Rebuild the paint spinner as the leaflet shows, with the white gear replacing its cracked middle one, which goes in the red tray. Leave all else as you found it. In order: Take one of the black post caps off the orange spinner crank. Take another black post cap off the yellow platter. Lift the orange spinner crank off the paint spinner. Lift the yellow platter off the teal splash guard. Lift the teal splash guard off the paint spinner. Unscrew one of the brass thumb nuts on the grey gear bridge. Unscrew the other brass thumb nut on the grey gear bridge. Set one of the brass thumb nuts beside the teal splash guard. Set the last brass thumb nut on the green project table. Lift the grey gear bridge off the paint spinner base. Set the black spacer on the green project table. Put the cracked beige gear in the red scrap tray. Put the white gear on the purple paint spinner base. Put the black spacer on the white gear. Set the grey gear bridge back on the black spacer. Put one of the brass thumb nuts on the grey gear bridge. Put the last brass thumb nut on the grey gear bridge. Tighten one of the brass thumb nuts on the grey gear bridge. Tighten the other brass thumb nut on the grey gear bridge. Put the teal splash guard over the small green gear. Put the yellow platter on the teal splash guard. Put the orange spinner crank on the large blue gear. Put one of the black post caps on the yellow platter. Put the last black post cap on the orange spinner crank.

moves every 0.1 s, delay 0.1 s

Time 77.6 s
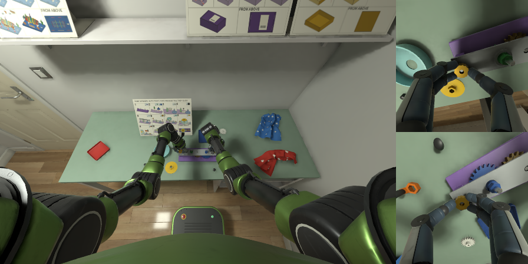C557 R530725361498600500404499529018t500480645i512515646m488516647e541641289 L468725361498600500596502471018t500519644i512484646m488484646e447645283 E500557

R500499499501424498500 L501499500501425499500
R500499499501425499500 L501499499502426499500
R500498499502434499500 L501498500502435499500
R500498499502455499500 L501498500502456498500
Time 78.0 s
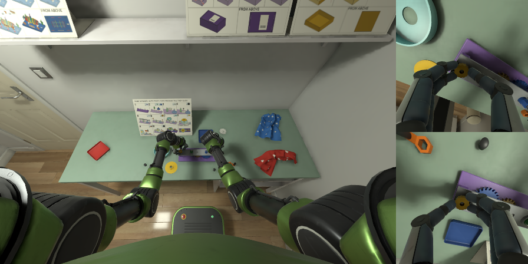C557 R530725361499600499414499449018t500480645i512515646m488516647e545647274 L468725361499600498586502551018t500519644i512484646m488484646e446649269 E500557

hold
R500499499
L500499500501497500500t500489497i500511497m500510497
hold
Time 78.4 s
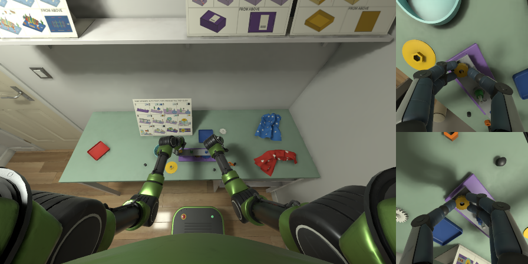C557 R530725361501600500439500421018t500481645i512515646m488516647e548649268 L469725361501600499561500580018t500519644i512483647m488484646e446650264 E500557

hold
L500499499
Rt500508497i500495498m500494498 Lt500493498i500507498m500507498
Rt500501500i500499500m500499500 Lt500499500i500501500m500501500
Rt500499500i500501500m500501500 Lt500501500i500499500m500499500
Rt500498500i500503500m500503500 Lt500502500i500497500m500497500
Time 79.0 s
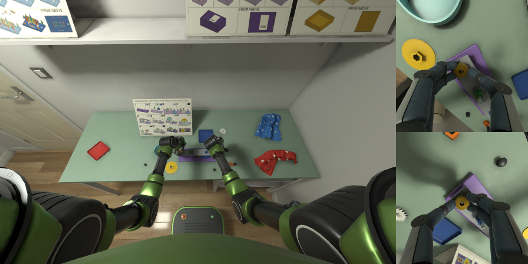C557 R530725361500600500440500420019t500479645i512516646m488516647e548649267 L469725361500600500560500580020t500519645i512482647m488483647e446650263 E500557

Rt500497500i500504500m500504500 Lt500504499i500497499m500496499
Rt500494500i500508500m500509500 Lt500507500i500492500m500493500
Rt500492500i500509500m500509500 Lt500507500i500492499m500491500
Rt500496500 Lm500494500
hold
